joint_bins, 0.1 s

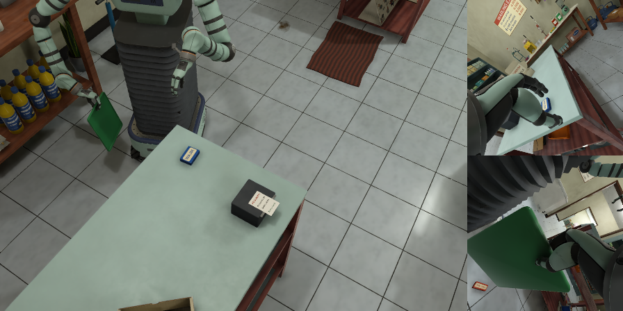R joints 29 55 -84 74 -9 34 5, 309 -240 577, 26 25 -93, 1 97 26, 0, tips 14 33 104, 18 44 105, 6 43 104. L joints 23 28 2 131 61 -108 50, 482 242 956, 25 -5 -97, -95 17 -26, 53, tips 13 -7 105, 18 -72 105, 4 -72 105. Torso joints 237. Base. Camera 1660 623 2180, -59 -8 -80, -15 99 2

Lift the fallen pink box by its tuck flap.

128 128 128 128 128 127 128 0 128 128 128 128 128 128 128 128 128 128 128 128 128 128 129 127 165 128 128 128 128 128 128 128 128 128 128 137 108 135
